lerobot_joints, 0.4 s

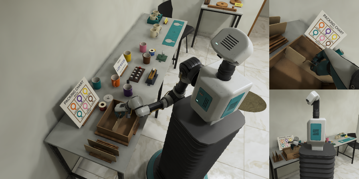R joints -9 13 114 -19 -79 53, 373 -365 101, 4 -4 -100, 67 -74 6, 0, tips 15 41 124, 23 54 125, 6 54 125, -10 43 56, -22 41 51. Torso joints 444. Base. Camera 678 373 1227, -34 -59 -73, -87 49 1
{"j1.pos": -9.5, "j2.pos": 12.9, "j3.pos": 114.0, "j4.pos": -19.0, "j5.pos": -78.8, "j6.pos": 52.7, "grip.pos": 0, "thumb_x.pos": 15.0, "thumb_y.pos": 41.5, "thumb_z.pos": 124.4, "index_x.pos": 22.7, "index_y.pos": 54.4, "index_z.pos": 125.4, "middle_x.pos": 6.1, "middle_y.pos": 53.9, "middle_z.pos": 125.2, "ring_x.pos": -10.3, "ring_y.pos": 43.2, "ring_z.pos": 56.1, "little_x.pos": -21.9, "little_y.pos": 41.5, "little_z.pos": 51.0, "t1.pos": 444.3, "forward.pos": 0.0, "left.pos": 0.0, "turn_left.pos": 0.0}

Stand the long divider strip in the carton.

{"j1.pos": -9.9, "j2.pos": 12.4, "j3.pos": 112.4, "j4.pos": -19.6, "j5.pos": -76.7, "j6.pos": 53.4, "grip.pos": 0, "thumb_x.pos": 16.1, "thumb_y.pos": 60.5, "thumb_z.pos": 116.4, "index_x.pos": 21.8, "index_y.pos": 45.1, "index_z.pos": 121.8, "middle_x.pos": 5.4, "middle_y.pos": 44.4, "middle_z.pos": 120.4, "ring_x.pos": -10.6, "ring_y.pos": 42.7, "ring_z.pos": 55.6, "little_x.pos": -21.3, "little_y.pos": 40.7, "little_z.pos": 51.6, "t1.pos": 444.3, "forward.pos": 0.0, "left.pos": 0.0, "turn_left.pos": 0.0}
